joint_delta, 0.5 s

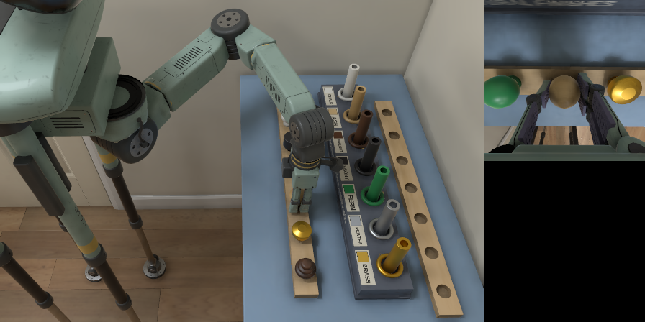R joints -53 100 83 123 78 91 -71, 619 -65 48, 0 0 -100, 0 -100 0, 42. Torso joints 619. Base. Camera 475 -631 901, 1 62 -78, 100 -1 0

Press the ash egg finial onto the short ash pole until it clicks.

R496523460482460524512489 B500500500
